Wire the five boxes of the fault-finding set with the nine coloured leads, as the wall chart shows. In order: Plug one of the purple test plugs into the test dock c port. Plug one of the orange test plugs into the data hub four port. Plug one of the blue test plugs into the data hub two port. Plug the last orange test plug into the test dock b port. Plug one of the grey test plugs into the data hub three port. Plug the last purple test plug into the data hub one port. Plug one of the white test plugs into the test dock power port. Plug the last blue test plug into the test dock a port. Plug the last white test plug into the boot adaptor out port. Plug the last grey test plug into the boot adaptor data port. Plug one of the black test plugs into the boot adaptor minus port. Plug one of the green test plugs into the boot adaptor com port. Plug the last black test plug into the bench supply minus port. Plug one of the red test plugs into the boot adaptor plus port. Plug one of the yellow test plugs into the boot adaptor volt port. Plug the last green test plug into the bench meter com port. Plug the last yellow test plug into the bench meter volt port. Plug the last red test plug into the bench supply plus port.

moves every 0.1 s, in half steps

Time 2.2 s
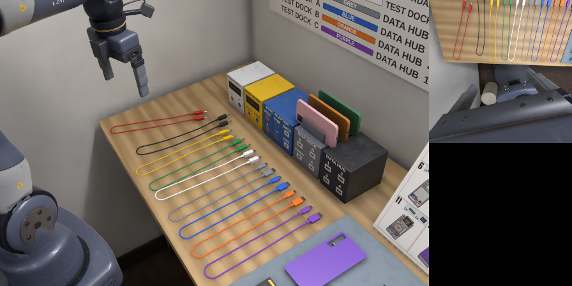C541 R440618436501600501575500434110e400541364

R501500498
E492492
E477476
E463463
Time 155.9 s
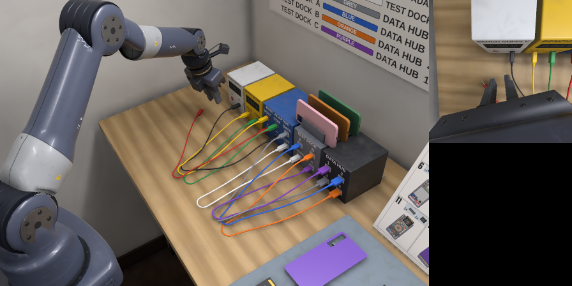C541 R480677503520595523576500435020e435578426

R437500528500476500500
R453498521500482500500
R470498512500488500500
R485498505502494501500
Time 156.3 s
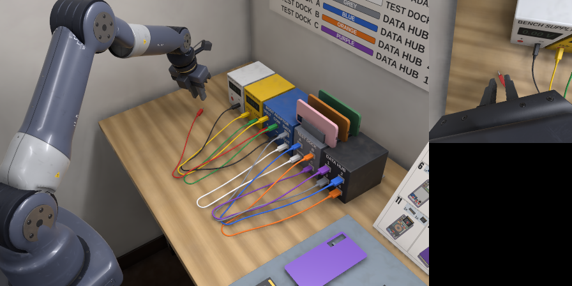C541 R470678508516595525584500446020e430577428

hold
hold
R502498497500500500500
hold
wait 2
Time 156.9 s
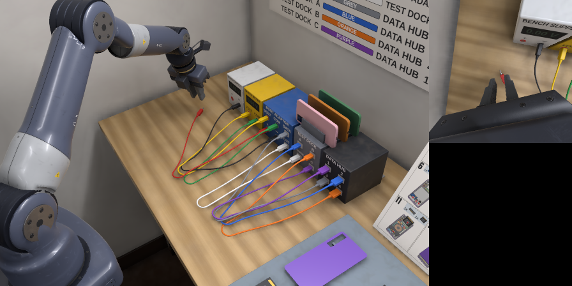C541 R469678508516595525585500447020e430577428

R498510492500492500500
R496526486500484500500
R496540486500484500500
R497546489500488500500
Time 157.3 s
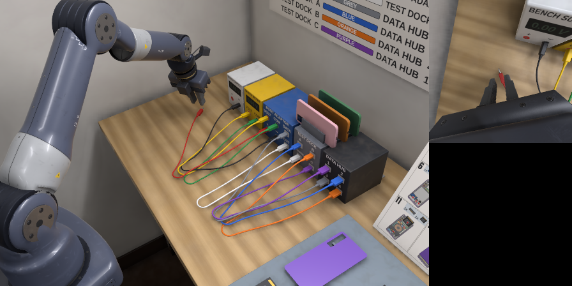C541 R469683506514596526589500454020e432579428

R499538495
R498526496500498500500
R499518497
R499516497
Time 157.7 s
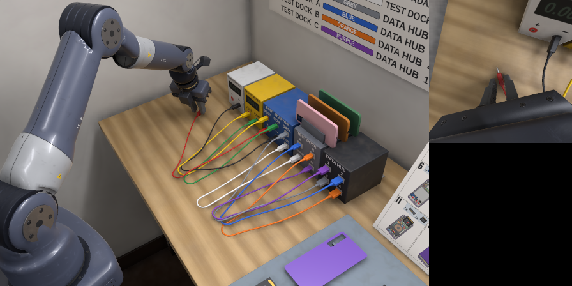C541 R469690506513596526590500457020e433582430

R501512498
R499506497
hold
R499500497
R499500497500500500480
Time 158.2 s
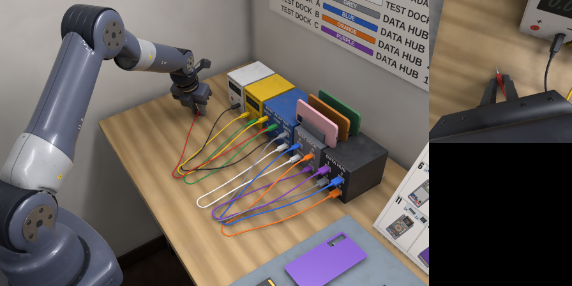C541 R469692506513596527590500457020e433583431

hold
hold
hold
R502498497
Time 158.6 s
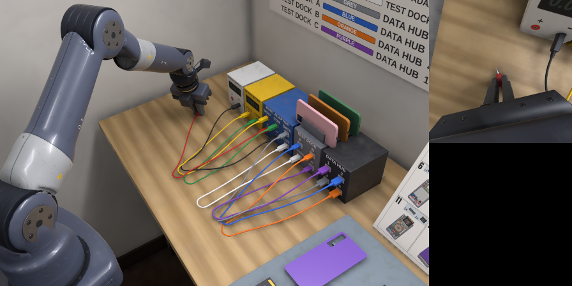C541 R469692506513596527590500457010e433583431

R506490497500510500500
R514478496500522500500
R518470497501530498500
R521472496501534498500
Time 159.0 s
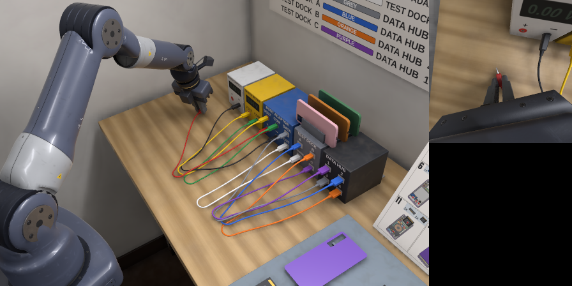C541 R471689505517596525583500445010e433582430

R526480499500534500500
R530490501500534500500
R532496500500534500500
R532498500501532498500
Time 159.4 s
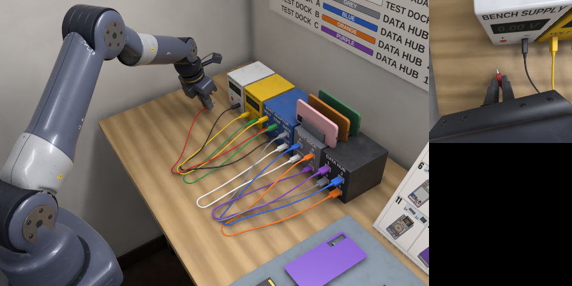C541 R477686506522596520566500425010e434584431

R536498502501532498500
R538498506501528498500
R535500511501518498500
R529498514
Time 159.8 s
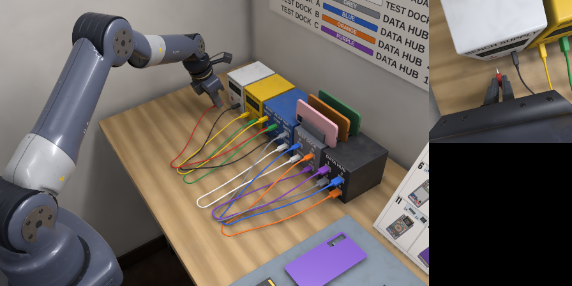C541 R485686508526595515550500414010e437589433

R516498509
R505498503
hold
hold
hold
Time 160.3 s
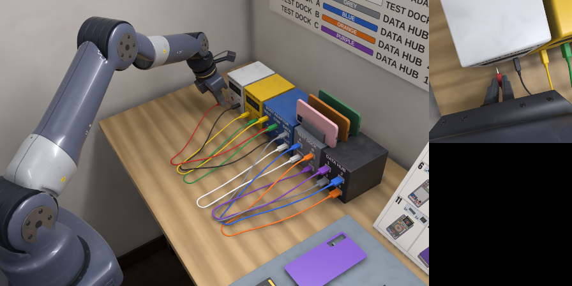C541 R487686509527595515550500413010e437591434

R503498499502500501500
R506496501
R509498501502500501500
R508498502
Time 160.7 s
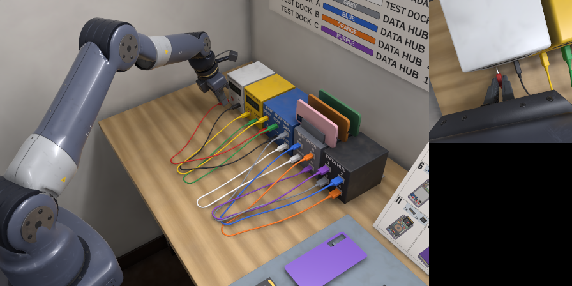C541 R489686510526595516550501413010e438592433

R508498502
R510498503
R511498504
R511496504
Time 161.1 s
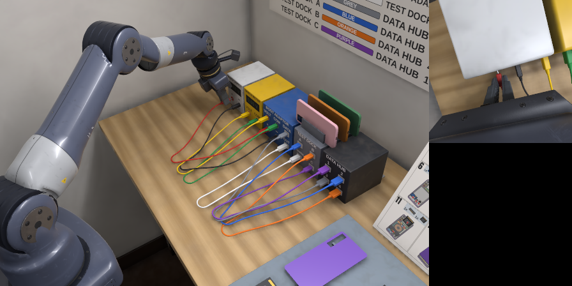C541 R490686511525595516550501413010e439594434

R513496505
R513496505
R515496506
R517496507
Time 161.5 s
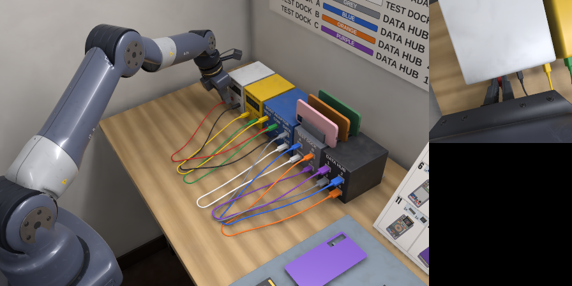C541 R491686512525596515550501413010e440596435

R520496509504500498500
R518496508
R518496508
hold
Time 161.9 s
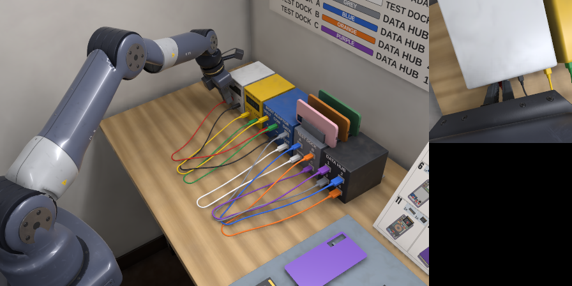C541 R492686512524596515550501413010e441598435

hold
R509498505
R500498500505500496510
R498498499
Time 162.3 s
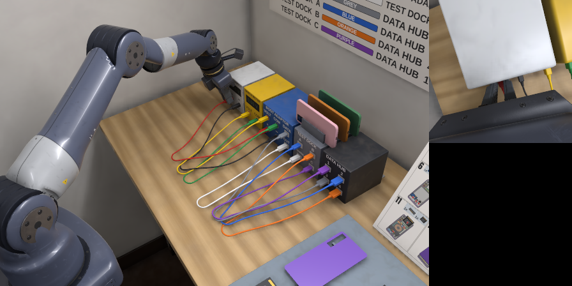C541 R492686512525595516550502413019e440596435

hold
hold
R499494497
R498476496
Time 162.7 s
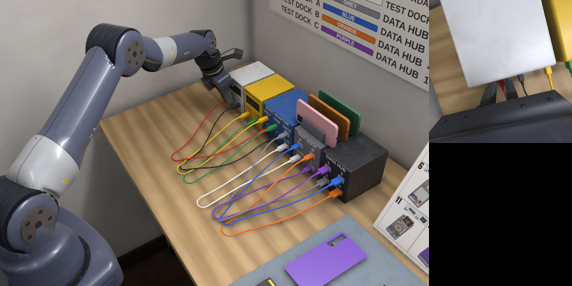C541 R492685512526595517550502413020e440595434

R495454493500500500503
R490428485
R486414473501500498512
R482418452502500497500
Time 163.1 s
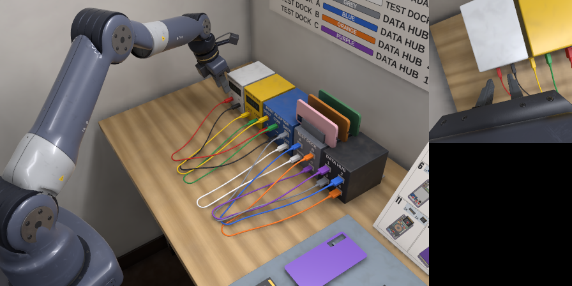C541 R490672509526595517550502413032e437585430

R478428430501500494518
R479440413501500494500
R478446406503500495521
R478450406504502493500
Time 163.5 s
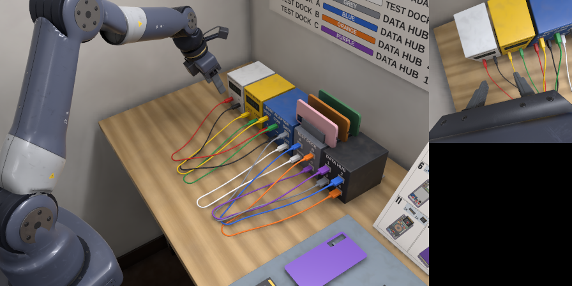C541 R485657490531593520550501413063e430565415

R477450408502502492521
R479450409501500494500
R480452407501500494520
R478450406502500492500
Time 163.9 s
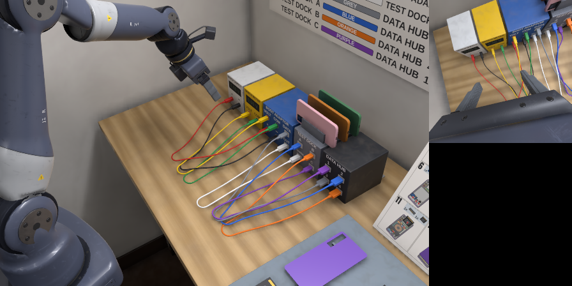C541 R480647470537591522550500413092e422551398

R475450407504500493517
R480456415503500495500
R483460425501500494508
R487470444500500496500
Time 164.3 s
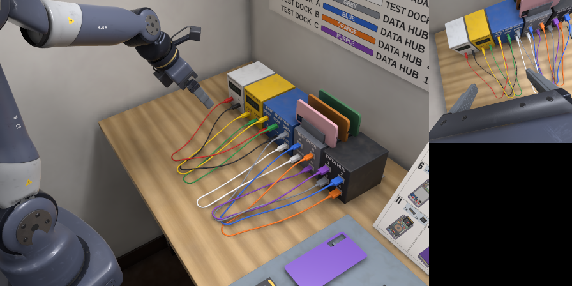C541 R476637452541588524550500414110e411543380

R492480463501502498500
R497490482
hold
hold
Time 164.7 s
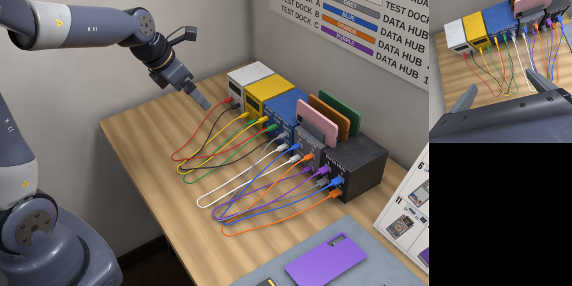C541 R475636449541588524550500413110e408542375

hold
hold
hold
hold
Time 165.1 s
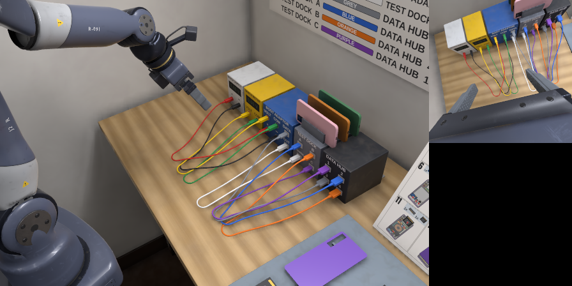C541 R475636449541588524550500413110e408542375

hold
hold
hold
hold
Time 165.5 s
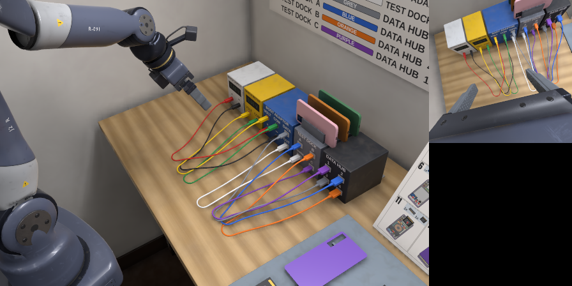C541 R475636449541588524550500413110e408542375

done
